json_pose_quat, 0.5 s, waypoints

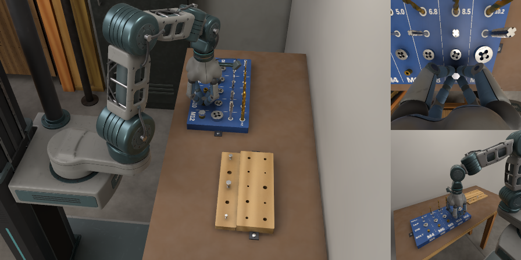R 396 266 50, 0 0 -100, -70 -71 0, 13, tips 0 -16 157, 16 0 158, 0 16 157, -16 0 158. Base. Camera 510 -789 980, -9 70 -71, 99 12 -2
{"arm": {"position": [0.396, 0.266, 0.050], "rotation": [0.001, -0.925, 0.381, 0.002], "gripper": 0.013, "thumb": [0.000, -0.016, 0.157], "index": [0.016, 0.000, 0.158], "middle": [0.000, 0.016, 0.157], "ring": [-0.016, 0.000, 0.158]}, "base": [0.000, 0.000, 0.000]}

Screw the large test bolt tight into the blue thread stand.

{"arm": {"position": [0.396, 0.266, 0.051], "rotation": [-0.001, -0.656, 0.755, -0.001], "gripper": 0.001, "thumb": [0.000, -0.007, 0.153], "index": [0.001, 0.000, 0.150], "middle": [0.000, 0.001, 0.150], "ring": [0.000, 0.000, 0.150]}}
